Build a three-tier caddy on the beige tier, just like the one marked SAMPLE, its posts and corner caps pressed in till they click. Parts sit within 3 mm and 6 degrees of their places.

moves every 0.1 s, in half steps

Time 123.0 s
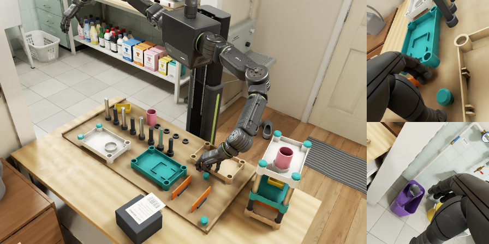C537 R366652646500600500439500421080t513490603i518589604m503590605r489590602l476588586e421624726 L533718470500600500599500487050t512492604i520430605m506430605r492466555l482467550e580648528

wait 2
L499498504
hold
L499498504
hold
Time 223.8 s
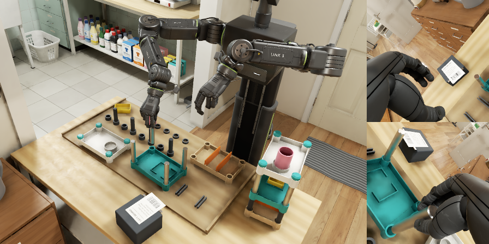C537 R476690504500600500464500407011t514526604i521549606m506551605r491536547l482535543e467627597 L522637458500600500578500563040t513487604i520435605m505434606r491466556l482467550e617601477

R501456503
R501472503
Rt501514496m499495498
R504494501
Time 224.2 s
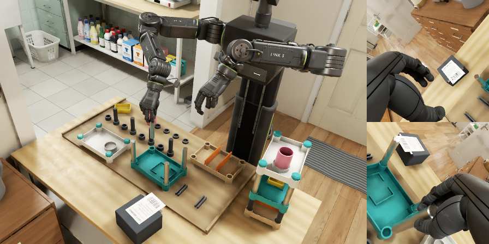C537 R476685504500600500464500407011t514526604i521549606m505551605r491536547l482535543e467625598 L522637458500600500578500563040t513487604i520435605m505434606r491466556l482467550e617601477

hold
hold
R502520501497500501500
R501544503
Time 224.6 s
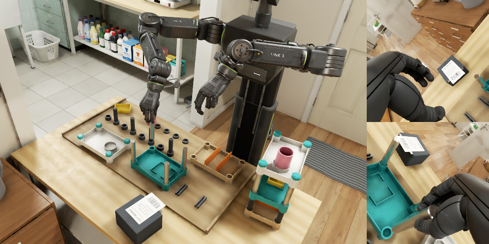C537 R476686504500600500464500407011t513526605i521549606m505551605r491536547l482535543e467625598 L522637458500600500578500563040t513487604i520435605m505434606r491466556l482467550e617601477

R501560503497500501500
R501560503e500528487
R501548503e501518490
R501534503
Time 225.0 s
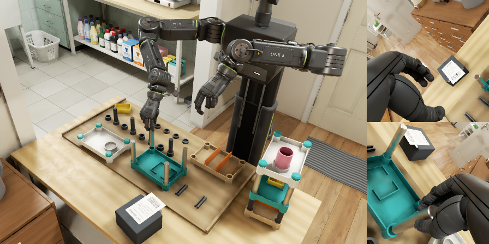C537 R476696504499600499464499407011t513526605i521549606m505551605r491536547l482535543e466629597 L522637457500600500578500563040t513487604i520435605m505434606r491466556l482467550e617600477

R503522503
R502512501
R504512501
R502512501
